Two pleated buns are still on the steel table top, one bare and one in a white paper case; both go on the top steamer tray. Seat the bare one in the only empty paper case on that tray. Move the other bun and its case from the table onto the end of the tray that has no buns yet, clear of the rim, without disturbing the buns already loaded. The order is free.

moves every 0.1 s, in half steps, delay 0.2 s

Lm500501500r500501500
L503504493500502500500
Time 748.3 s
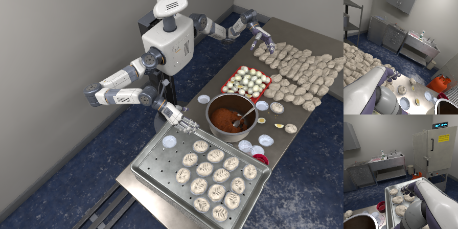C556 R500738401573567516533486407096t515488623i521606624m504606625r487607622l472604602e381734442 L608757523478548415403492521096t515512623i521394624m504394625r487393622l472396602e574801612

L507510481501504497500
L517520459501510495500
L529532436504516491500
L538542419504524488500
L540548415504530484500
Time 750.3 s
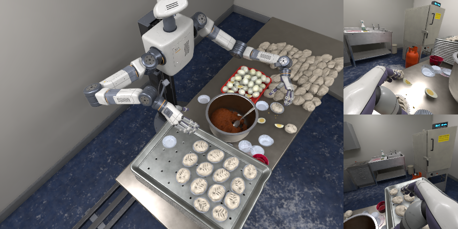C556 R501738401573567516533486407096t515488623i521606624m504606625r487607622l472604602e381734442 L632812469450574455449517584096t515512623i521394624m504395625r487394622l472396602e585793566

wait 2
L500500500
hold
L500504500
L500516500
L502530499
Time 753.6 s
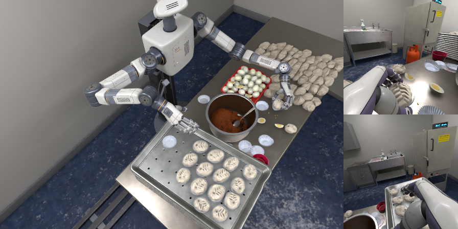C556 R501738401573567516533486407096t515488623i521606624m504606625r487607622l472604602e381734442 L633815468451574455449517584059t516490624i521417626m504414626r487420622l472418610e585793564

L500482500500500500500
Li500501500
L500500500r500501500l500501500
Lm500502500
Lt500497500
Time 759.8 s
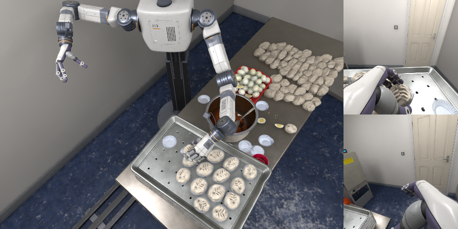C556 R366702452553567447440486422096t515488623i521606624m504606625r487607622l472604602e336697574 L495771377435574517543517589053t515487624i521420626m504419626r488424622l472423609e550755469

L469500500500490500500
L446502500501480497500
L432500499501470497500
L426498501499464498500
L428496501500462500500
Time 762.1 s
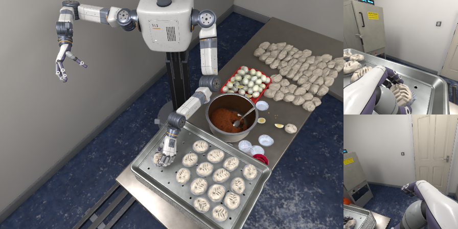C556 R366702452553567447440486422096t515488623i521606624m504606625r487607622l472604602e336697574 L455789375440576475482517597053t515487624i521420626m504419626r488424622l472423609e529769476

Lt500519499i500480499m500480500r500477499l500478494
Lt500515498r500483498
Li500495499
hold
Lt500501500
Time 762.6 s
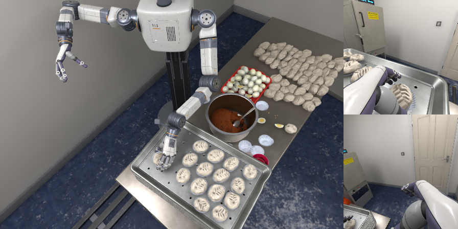C556 R366702452553567447440486422096t515488623i521606624m504606625r487607622l472604602e336697574 L455789375440576475482517597096t515508624i521398625m504397626r488398622l472399604e529769476

L500494500
L500480500
L504456500
L510426501
L533416508500498500500t500495501i500506501m500505500r500506500l500504502e541480482
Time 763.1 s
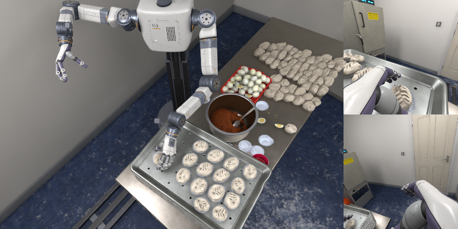C556 R366702452553567447440486422096t515488623i521606624m504606625r487607622l472604602e336697574 L455786375440576475482517597096t515510624i521397625m504396625r488396621l472398604e530768476

L564430520500496500500e570488495
L595460529500492500500t500494500i500505500r500506500l500504502
L610482532500486500500t500499500i500499500m500499500
L616498533500482500500t500498501i500499500m500501500
L614504534500480500500t500499500i500501500m500503500
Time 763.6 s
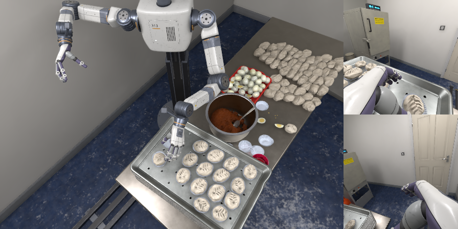C556 R366702452553567447440486422096t515488623i521606624m504606625r487607622l472604602e336697574 L472771380442576471476517595087t515504624i521403626m504401625r488403621l473404606e545767477

L612504535500478500500t500496500i500501500m500501500
L614504534500476500500e569510552
L614504534502474499500e566506551
L614504534502472499500i500501500e560506553
L614502534500470500500i500499500e553506557
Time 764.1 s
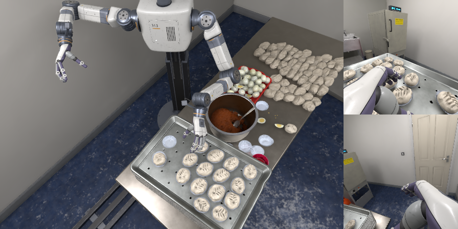C556 R366702452553567447440486422096t515488623i521606624m504606625r487607622l472604602e336697574 L501772388449576460457517589084t515501625i521402626m504402625r488403621l472404606e563771491

L614504534500470500500t500499500i500500499m500501500e551502558
L614504534500468500500i500499500e546500556
L613504532500468500500i500501500e542498554
L613502532500468500500t500503500i500501500m500502500e539498553
L614502534500466500500e534496552
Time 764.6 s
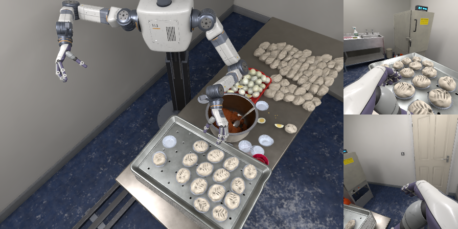C556 R366702452553567447440486422096t515488623i521606624m504606625r487607622l472604602e336697574 L530773396461576448435517574083t515500625i521402626m504402625r488403621l472404606e575772505

L612504535500466500500m500501500e531496551
L611504533500466500500e527494549
L611504533502466499500e525494546
L613502532501466497500e521492543
L613502532499466498500e518494541
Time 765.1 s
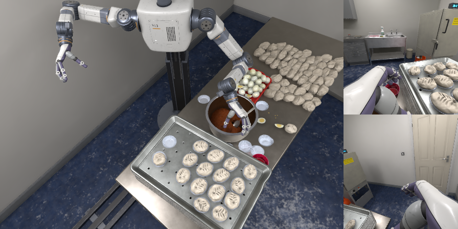C556 R366702452553567447440486422096t515488623i521606624m504606625r487607622l472604602e336698574 L559773405477576439417517553084t515503625i521403625m504404625r488403621l472404606e583771518

L613502532500468500500e516494537
L613504532500468500500e513494534
L613504532500468500500e511492530
L613504532500468500500e509494527
L613502532502470499500e510492524
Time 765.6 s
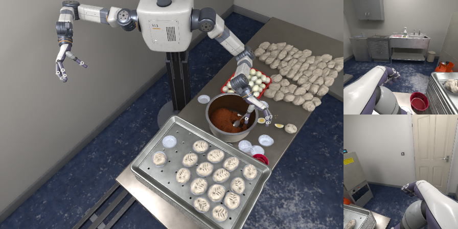C556 R366702452553567447440486422096t515488623i521606624m504606625r487607622l472604602e336697574 L588774413495576435405517528084t515503625i521403625m504404625r488403621l472404606e587769528

L613506532501472497500e509494523
L610512532499474498500e507494519
L607526531500474500500e504498519
L606540529500476500500e499502514
L598558527500478500500e493506511
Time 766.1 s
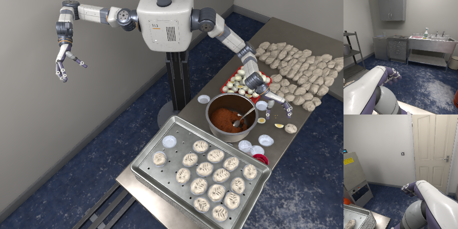C556 R366702452553567447440486422096t515488623i521606624m504606625r487607622l472604602e336698574 L617777421510576436402517505084t515503625i521403625m504404625r488403621l472404606e589767534

L587574524500480500500e488512507
L573588521499484498500e483514503
L561598517499490498500e482518501
L548604513e480518498
L538604512500498500500e479518492
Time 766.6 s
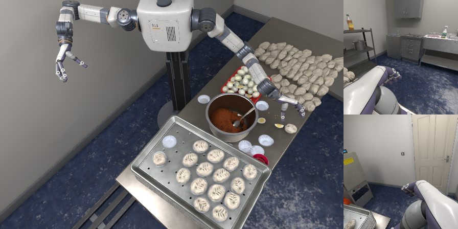C556 R366702452553567447440486422096t515488623i521606624m504606625r487607622l472604602e336697574 L638796427520575438402518490084t515503625i521403625m504404625r488403621l472404606e586770536

L527592510e481516488
L519566505
L510536501
L503514501
hold
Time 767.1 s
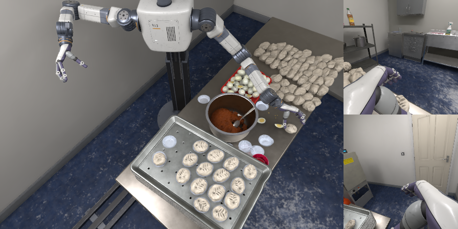C556 R366702452553567447440486422096t515488623i521606624m504606625r487607622l472604602e336698574 L645815429520575438402518489084t515503625i521403625m504404625r488403621l472404606e582773533

hold
hold
L500514500
L500528500502498499500
L500544500
L500548500
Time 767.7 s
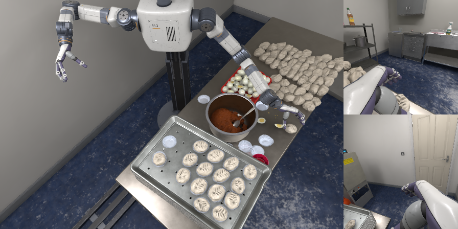C556 R366702452553567447440486422096t515488623i521606624m504606625r487607622l472604602e336698574 L645817429521576438402518489084t515503625i521403625m504404625r488403621l472404606e581774532

L500542500
L501530502t500496500i500506500m500506500r500507500l500505502
L501518502t500490500i500512500m500512500r500513500l500511503
L500510500t500490500i500512500m500512500r500513500l500512502
L500502500t500491500i500511500m500512500r500512500l500510500
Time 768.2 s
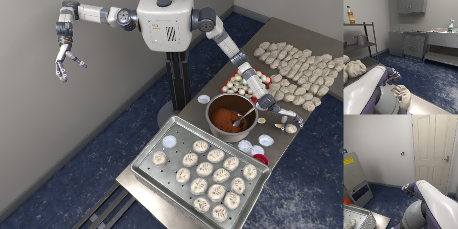C556 R366702452553567447440486422096t515488623i521606624m504606625r487607622l472604602e336698574 L645827429521576438402518489079t515501625i521407626m504407625r488407621l473407608e578777529

Lt500491500i500505500m500505500r500505500
Lt500491500i500505500m500505500r500505500
L500498500t500502500i500501500m500501500r500504500l500503500
L500492500t500502500i500503500m500503500r500506500l500504500e508494505
L500482500t500501500i500503500m500503500r500505500l500505500e512492509
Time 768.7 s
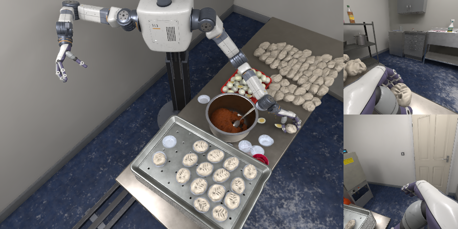C556 R366702452553567447440486422096t515488623i521606624m504606625r487607622l472604602e336698574 L645827429521576438402518488053t515488625i521419626m504419626r488421621l473420609e577777529

L500468500
L500452500
L500436500
L500432500
L500444500e520484514
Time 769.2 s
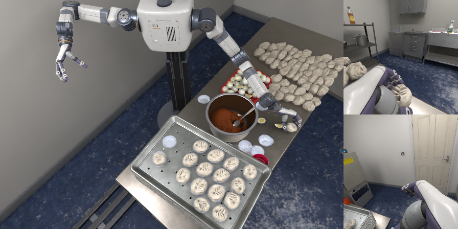C556 R366702452553567447440486422096t515488623i521606624m504606625r487607622l472604602e336698574 L645820429522576438402518488054t515491625i521422626m504421626r488427621l473425609e581774532

L500464500e517486509
L500482500
hold
hold
L497484499
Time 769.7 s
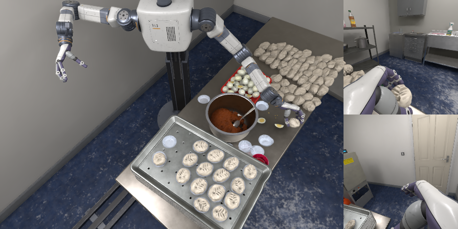C556 R366702452553567447440486422096t515488623i521606624m504606625r487607622l472604602e336698574 L645810429521576438402518488054t515491625i521422626m504421626r488427621l473425609e584772534

L492466498
L485432498500502500500
L475408497500506500500e525476515
L464392494500512500500e533468520
L454392493500516500500m500502499e535466519
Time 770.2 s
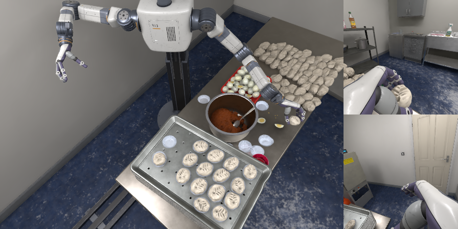C556 R366702452553567447440486422096t515488623i521606624m504606625r487607622l472604602e336697574 L642798428521576438402518490054t515491625i521422626m504421626r488427621l473425609e587770536

L438400491500520500500e530470515
L425412487500524500500e523474512
L408430483500528500500i500501500e516480507
L398446482500530500500e513486502
L390466480500530500500r500501500e508492498
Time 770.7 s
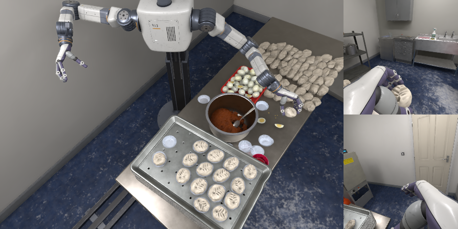C556 R366702452553567447440486422096t515488623i521606624m504606625r487607622l472604602e336697574 L625775425509576435402519507053t515490625i521423626m504422625r488427621l473425609e593763540

L387480479500530500500e504496495
L383492480501534502500e500498493
L383498480501534502500t500498499e501498490
L383498480500536500500e503496486
L384498479500536500500t500497500i500501500m500502500r500501500l500502500e504496479
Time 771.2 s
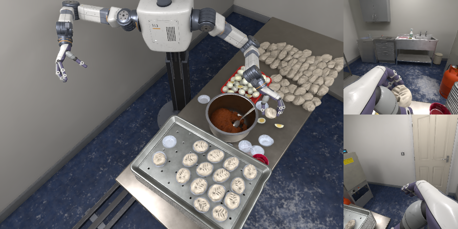C556 R366702452553567447440486422096t515488623i521606624m504606625r487607622l472604602e336697574 L596770420492576436408518534053t515490625i521423626m504422625r488428621l473425609e594762538

L384500479500536500500t500497500i500502500r500502500e505496474
L383500480500538500500m500503500l500502500
L384500479501538502500t500497500i500502500
L384498479501536502500t500496500r500502500l500501500
L384498479500536500500i500502500m500502500l500501500e492500449
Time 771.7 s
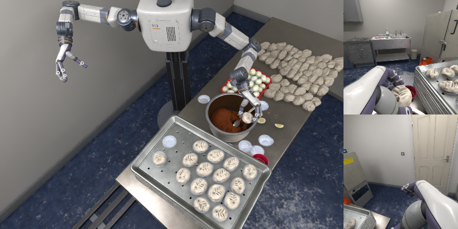C556 R366702452553567447440486422096t515488623i521606624m504606625r487607622l472604602e336698574 L566770415472576442423518561050t515489624i521425626m504424625r488429621l473427609e595761531

L382500478500536500500l500502500e489502446
L383500477500534500500t500496500m500502500r500502500e481508441
L382500478500534500500i500502500m500502500e472514438
L383500480500532500500t500497500l500501500
L383498480501530502500m500502500r500502500
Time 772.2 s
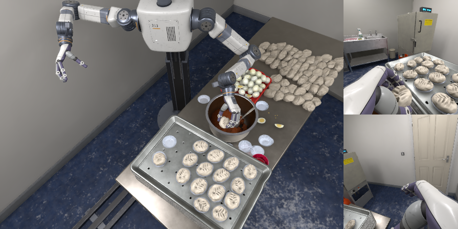C556 R366702452553567447440486422096t515488623i521606624m504606625r487607622l472604602e336698574 L536770410457577453444519581047t515488625i521426626m504425626r488431622l473429609e590763517

L382498478501528502500l500501500
L383500477500528500500l500501500
L382500478500526500500m500502500
L383498480500522500500e434514437
L380498479500518500500l500501500e425512438
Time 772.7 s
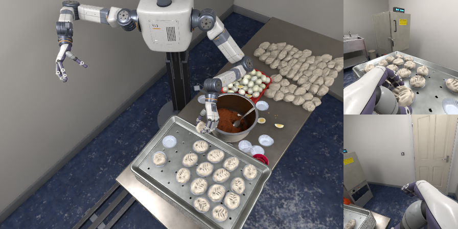C556 R366702452552567447440486422096t515488623i521606624m504606625r487607622l472604602e336698574 L506770405446577465466518592047t515488625i521427626m504426626r487432622l472430609e576769501

L381500481500514500500m500502499r500502500e417512443
L381512481e408518453
L389526483t500497500i500501500
L415552486500500500500
L444570492
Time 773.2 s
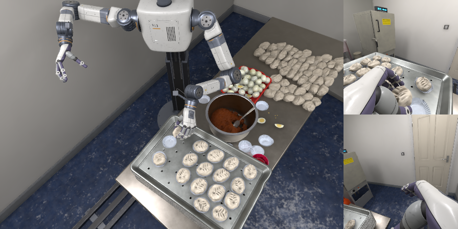C556 R366702452553567447440486422096t515488623i521606624m504606625r487607622l472604602e336698574 L476772400443577471475518595046t515488625i521427626m504427625r487433622l472431609e555773488

L474568495
L490550499
L500534500
L501528502
L501518502
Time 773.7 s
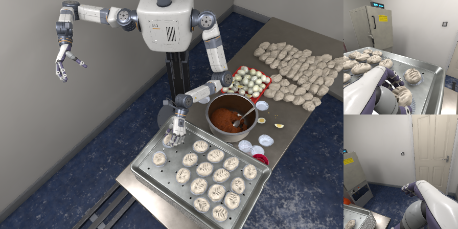C556 R366702452553567447440486422096t515488623i521606624m504606625r487607622l472604602e336698574 L468786399443577471475518595046t515488625i521427626m504427625r487433622l472431609e548777491

hold
Lt500496500i500501500
hold
Ll500501500
Li500502500m500502500
hold
Lt500499500i500498500m500498500r500497500l500496501
L500500500t500502500i500491500m500492500r500489500l500487501
Lt500504500i500487500m500488500r500486500l500483500
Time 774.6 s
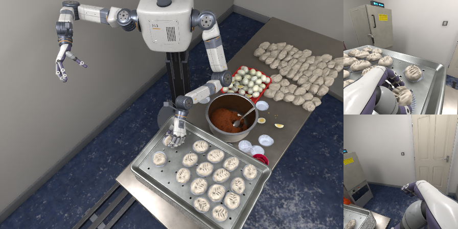C556 R366702452553567447440486422096t515488623i521606624m504606625r487607622l472604602e336698574 L468788399443577471475518595044t515487625i521428626m504427626r487432622l472431609e548778492

Lt500505499m500489499l501488499
Li500494499m500494499r500491499
Lm500498500r500494500l500497500
Lr500494500l500498500
L500498500l500498500
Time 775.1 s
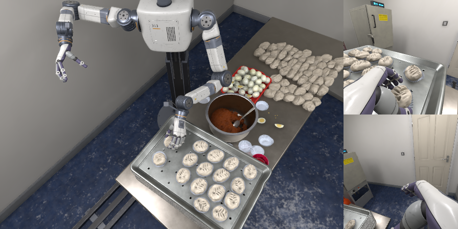C556 R366702452553567447440486422096t515488623i521606624m504606625r487607622l472604602e336698574 L468788399443577471475518595061t515491624i521415625m504415625r487417622l473414609e548778492

L500488500r500497500l500499500
L500474500t500506501i500496501m500496500r500493499l500498500
L500446500t500517500i500484500m500484500r500487499l500489496e505482478
L504422502i500481499m500480500r500485500l500488495
L519406516497498502500t500514498l500489495
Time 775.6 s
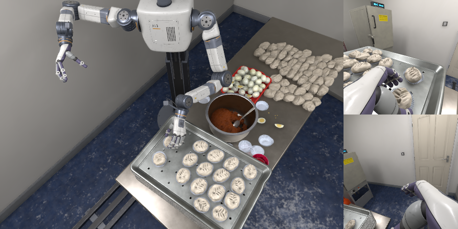C556 R366702452553567447440486422096t515488623i521606624m504606625r487607622l472604602e336698574 L468783399443577471475518595074t515498625i521409626m504409626r487407621l473409609e548777490

L538408533496494505500r500494500l499492496
L560424550492492507500r500495500
L575442562492490510500e564504543
L580456566490490511500r500498500e571504555
L575460562492490510500e566502556
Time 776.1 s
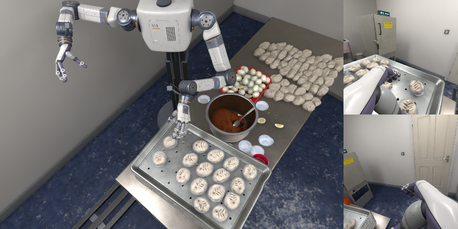C556 R366702452553567447440486422096t515488623i521606624m504606625r487607622l472604602e336697574 L479763408442573464469521593096t515512623i521394624m504394626r487393622l472396603e557775492

L556472546494494506500e549498543
L535482530497496502500e533496527
L515492514498498501500
hold
hold
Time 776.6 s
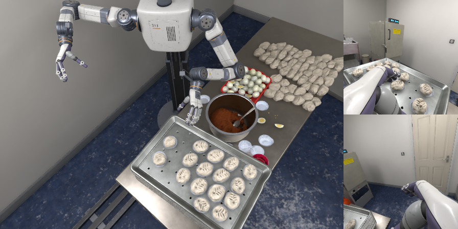C556 R366702452553567447440486422096t515488623i521606624m504606625r487607622l472604602e336697574 L491756418441568457463524590096t515512623i521394624m504394626r487393622l472396602e568775502

hold
hold
hold
hold
hold
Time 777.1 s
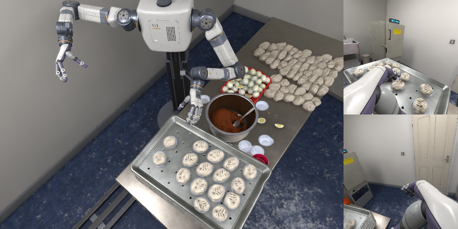C556 R366702452553567447440486422096t515488623i521606624m504606625r487607622l472604602e336698574 L491756418441568457463524590096t515512623i521394624m504394626r487393622l472396602e568775502

hold
hold
hold
